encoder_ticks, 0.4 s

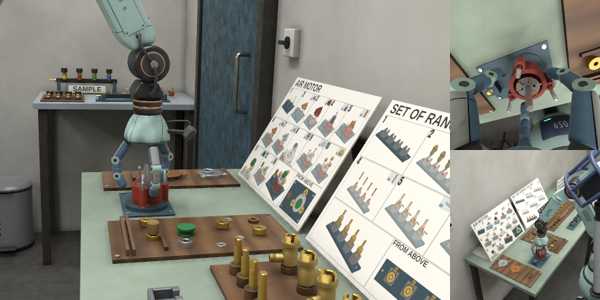R joints -5 18 127 -2 28 147, 362 34 46, -1 0 -100, -77 -64 1, 84, tips 0 -50 147, 43 24 146, -43 25 147. Torso joints 277. Base. Camera 225 -1052 364, 27 94 -22, 96 -26 4
1989,2251,3489,2028,2368,3724,84,0,-50,147,43,24,146,-43,25,147,277,0,0,2048

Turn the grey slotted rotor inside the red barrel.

1985,2250,3490,2026,2367,3726,84,0,-51,146,43,25,147,-43,25,147,277,0,0,2048
